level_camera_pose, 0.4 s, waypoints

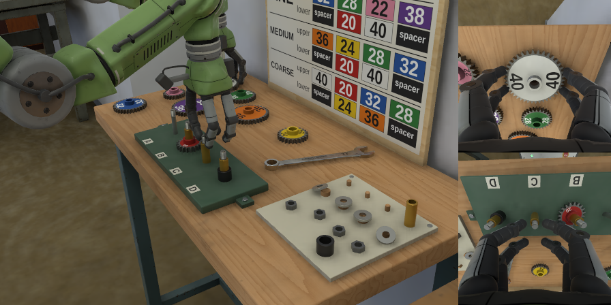R -58 397 824, 1 100 0, -48 0 88, 24, tips 19 -20 146, 18 20 146, -18 19 146, -18 -19 146. L -56 452 1258, 0 100 0, 89 0 45, 90, tips 18 53 147, 18 -53 146, -18 -53 146, -18 53 146. Base. Camera 466, -3 47 88, 100 7 0
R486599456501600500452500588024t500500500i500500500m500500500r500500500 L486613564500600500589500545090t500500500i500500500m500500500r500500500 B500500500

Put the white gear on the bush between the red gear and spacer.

R486599456500600500452500588024i500501500m500501500r500498500 L486614564500600500589500545075t501481500i500534497m500533498r500464497
